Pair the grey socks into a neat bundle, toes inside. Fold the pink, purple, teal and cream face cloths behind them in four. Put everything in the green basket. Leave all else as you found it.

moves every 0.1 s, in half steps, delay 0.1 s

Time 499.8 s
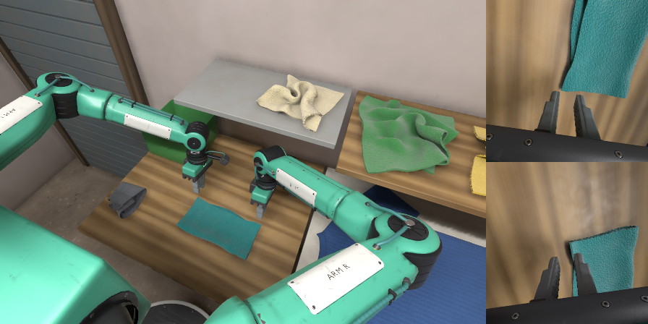C548 R511685358491597479458477412020e564605293 L459686383492598482459480411020e377598398

R516488473512500497500 L505488482508480499500
R524484465514500496500 L509486481510474498500
R528482461515498493500 L512486477512470497504
R528482461516498493500 L513488476514470496500
R529482463515498493500 L514490478512468497500e519486498
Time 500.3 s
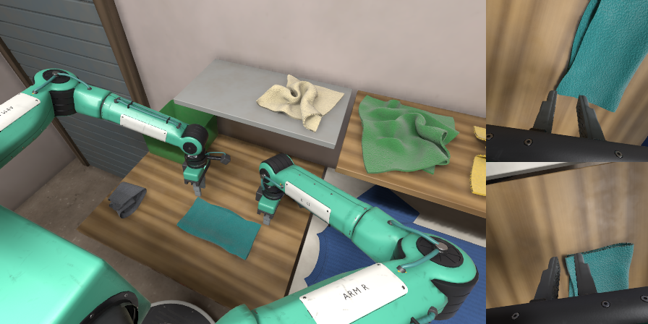C548 R517682351495599489459488410020e569602281 L461683379497599489478488403027e377596398

R532480459511500495500 L517494475511468500500
R534482458507500497500 L518498472507468501504
R534482458504500498500 L521498473504466500500
R533482456504500498500 L523498472504466500500
R535482456 L526500471505466502500
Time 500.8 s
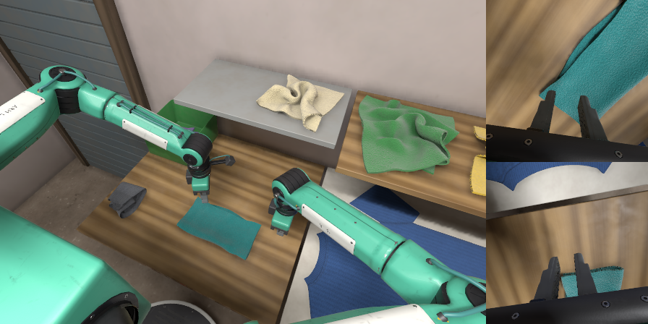C548 R526678340499600499459499409020e574598263 L467682372499600497509497400031e383594397

R535480456504500498500e506482440 L529500467503466503504
R536480457e504482441 L531498466503466503500
R536482457503500497500e501488440 L531498466505466502500
R536482457503500497500e500486441 L533498467504466500500
R535482460504500498500 L534498469504466500503
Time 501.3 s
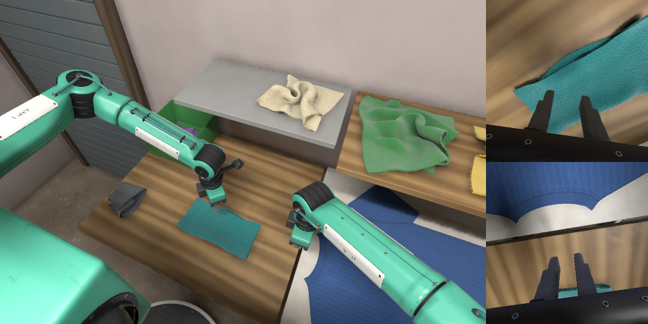C548 R537673328501600503459503409020e576594245 L476682363497600501541502409035e395595394

R534480463504500498500 L533498467505468502500e552502479
R532480464 L535498466505468502500
R533480465502500499500 L537498466504468500500
R531480471504500498500 L538500467503468501500
R531480471 L543506463503472503500
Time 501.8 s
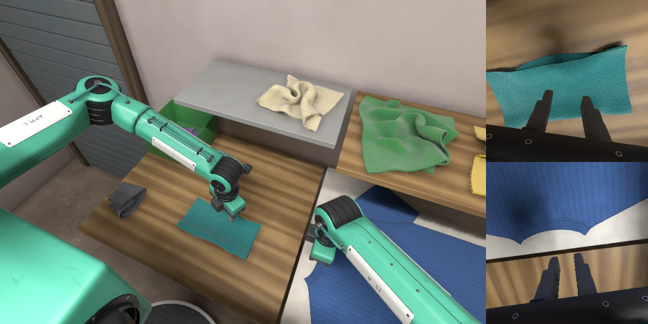C548 R547668318502600506459506409020e574592228 L486682355495600505567507426038e408596388

R531480471501500497500 L549512458503476503500
R531480473 L553518456502476504500e564522451
R528478474 L550524460502476504500e557520452
R521482479502500499500 L537526470503476501500
R515486484 L524526480503478501500
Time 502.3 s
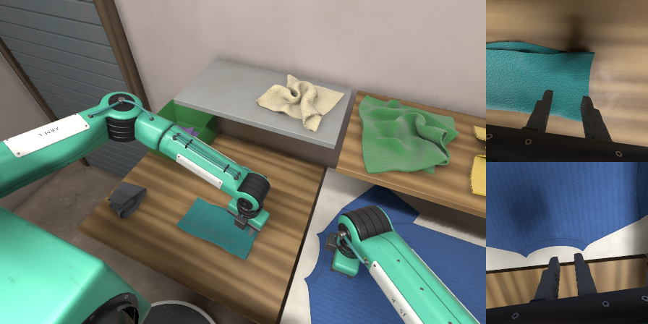C548 R556663311503600508459508409020e571589217 L500686344490599505583511446038e425601377

R508486490 L512524492503486501500
R503488492 L499526498502494499500
R502492495 L496524500499496498500
R501494497 L496520500500496500500
L496514500
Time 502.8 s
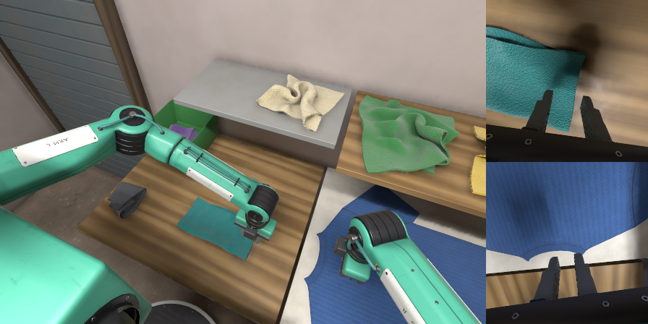C548 R559661308503600508459509409020e570589212 L504694342489599505589512456038e429607372

R499496498 L496508500
hold
hold
hold
L498500501
L497502499
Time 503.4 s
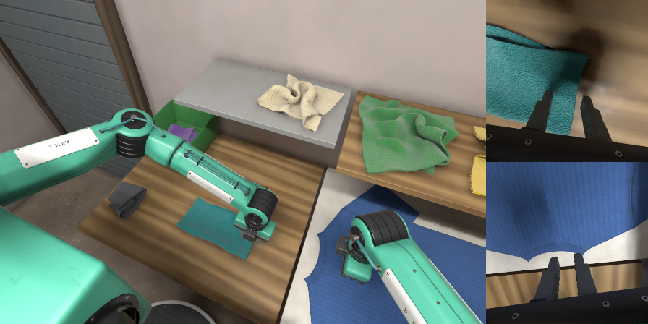C548 R559660308503600508459509409020e569589212 L503696342488599506589513457038e429608372

L497502499
L497502499
L497504499
L497504499
L497504499
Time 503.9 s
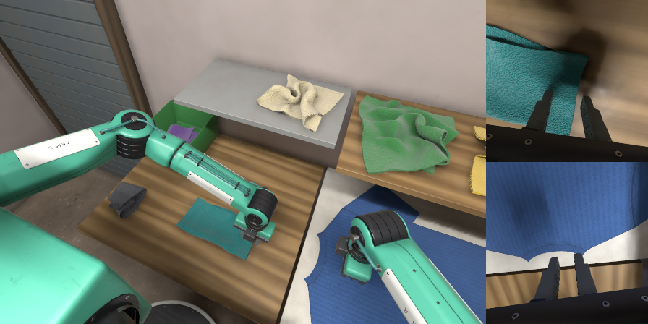C548 R559660308503600508459509409020e569589212 L503698342488599506589513457038e429609371

L496504500
L496504500
L497504499
L497504499
hold
